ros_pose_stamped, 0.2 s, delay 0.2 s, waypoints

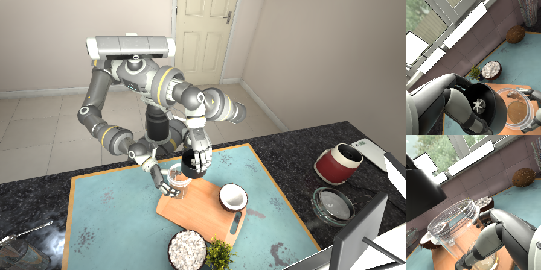R 532 445 89, -41 85 -34, 90 43 0, 75, tips 12 -6 104, 18 82 105, 3 82 105, -11 81 102, -23 76 91. L 505 484 235, 0 0 -100, -67 -74 0, 81, tips 13 10 103, 17 -90 104, 3 -89 105, -11 -85 102, -23 -85 88. Camera 897 622 754, -69 -22 -70, -42 90 14
right_pose: {position: {x: 0.5321, y: 0.4446, z: 0.0892}, orientation: {x: -0.434, y: -0.694, z: -0.306, w: 0.486}}
right_gripper: {position: 0.0749}
right_thumb: {thumb_x: 0.0115, thumb_y: -0.0057, thumb_z: 0.1045}
right_index: {index_x: 0.0175, index_y: 0.0817, index_z: 0.1050}
right_middle: {middle_x: 0.0030, middle_y: 0.0820, middle_z: 0.1052}
right_ring: {ring_x: -0.0109, ring_y: 0.0810, ring_z: 0.1022}
right_little: {little_x: -0.0231, little_y: 0.0764, little_z: 0.0913}
left_pose: {position: {x: 0.5050, y: 0.4836, z: 0.2352}, orientation: {x: -0.932, y: 0.362, z: 0.001, w: 0.001}}
left_gripper: {position: 0.0806}
left_thumb: {thumb_x: 0.0126, thumb_y: 0.0103, thumb_z: 0.1032}
left_index: {index_x: 0.0174, index_y: -0.0897, index_z: 0.1038}
left_middle: {middle_x: 0.0029, middle_y: -0.0892, middle_z: 0.1052}
left_ring: {ring_x: -0.0108, ring_y: -0.0852, ring_z: 0.1020}
left_little: {little_x: -0.0230, little_y: -0.0845, little_z: 0.0876}

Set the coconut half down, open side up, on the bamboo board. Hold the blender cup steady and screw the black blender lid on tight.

right_pose: {position: {x: 0.5322, y: 0.4446, z: 0.0892}, orientation: {x: -0.434, y: -0.694, z: -0.306, w: 0.486}}
right_gripper: {position: 0.0595}
right_thumb: {thumb_x: 0.0124, thumb_y: 0.0333, thumb_z: 0.1045}
right_index: {index_x: 0.0173, index_y: 0.0550, index_z: 0.1042}
right_middle: {middle_x: 0.0032, middle_y: 0.0680, middle_z: 0.1043}
right_ring: {ring_x: -0.0105, ring_y: 0.0739, ring_z: 0.1028}
right_little: {little_x: -0.0232, little_y: 0.0770, little_z: 0.0909}
left_pose: {position: {x: 0.5148, y: 0.4699, z: 0.2344}, orientation: {x: -0.954, y: 0.301, z: 0.001, w: 0.000}}
left_gripper: {position: 0.0731}
left_thumb: {thumb_x: 0.0119, thumb_y: -0.0307, thumb_z: 0.1042}
left_index: {index_x: 0.0166, index_y: -0.0672, index_z: 0.1077}
left_middle: {middle_x: 0.0040, middle_y: -0.0765, middle_z: 0.1062}
left_ring: {ring_x: -0.0098, ring_y: -0.0773, ring_z: 0.1030}
left_little: {little_x: -0.0236, little_y: -0.0843, little_z: 0.0877}
